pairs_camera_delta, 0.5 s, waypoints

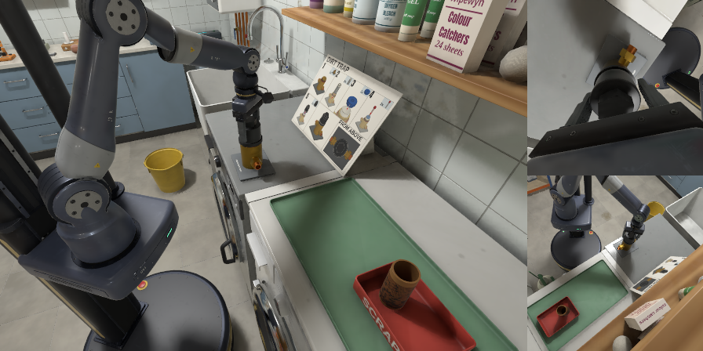R -45 -145 893, 4 77 63, -42 59 -69, 81. Base. Camera 1448, -4 -77 -64

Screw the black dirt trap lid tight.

position x=+0 y=+0 z=+0 rotation rx=-1.0 ry=-21.8 rz=-18.1 grip=-49 | base forward=+0 left=+0 turn_left=+0.0
